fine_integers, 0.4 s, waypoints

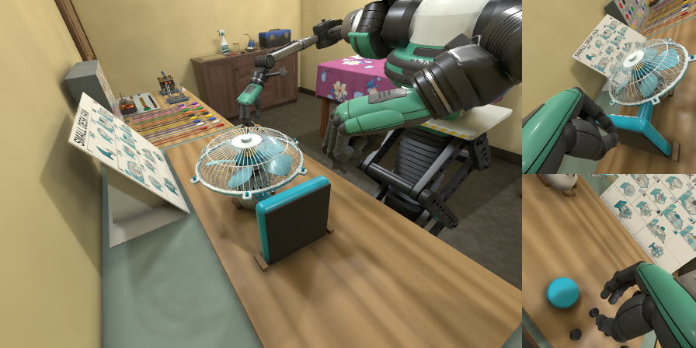R 406 -417 890, 3 1 -100, 94 34 3, 22, tips 15 28 124, 24 65 125, 6 65 125, -10 40 66, -21 39 59. L 526 148 1036, 15 -19 -97, -63 74 -24, 0, tips 15 -40 124, 17 -52 125, 6 -44 68, -10 -41 60, -21 -40 55. Base. Camera 773 372 1246, -36 -74 -57, -87 48 -9
40618,-41672,88957,17880,25599,340,2185,1489,2822,12435,2353,6506,12519,616,6509,12504,-973,4020,6606,-2122,3913,5949,52620,14797,103629,-10557,28564,-3606,0,1462,-4021,12357,1734,-5172,12526,630,-4399,6797,-951,-4084,6023,-2104,-3990,5460,0,0,0

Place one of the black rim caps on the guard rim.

41023,-41932,84328,17873,25607,322,2143,1514,2881,12395,2375,6579,12539,614,6518,12501,-982,4003,6653,-2061,3918,5949,52624,14786,103605,-10558,28568,-3603,0,1523,-4281,12280,1765,-4811,12405,631,-4405,6799,-962,-4109,6021,-1992,-3924,5507,1,0,-1
